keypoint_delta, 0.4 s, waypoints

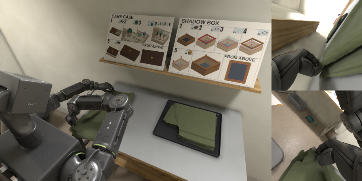R -404 736 633, 19 98 -8, -91 20 35, 0, tips 10 45 99, 18 49 105, 2 51 106, -11 44 102, -24 45 92. L -219 743 975, 59 78 23, -81 57 15, 0, tips 12 -37 103, 18 -50 106, 3 -49 105, -11 -43 103, -23 -44 92. Base. Camera 782, -2 60 80, 100 3 0

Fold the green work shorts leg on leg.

R496512502506498499506499498t508527479i498476487m502485493r500500500l500500500 L494509506508495492507494493t503483492i499514495m501507497r500500500 B500500500
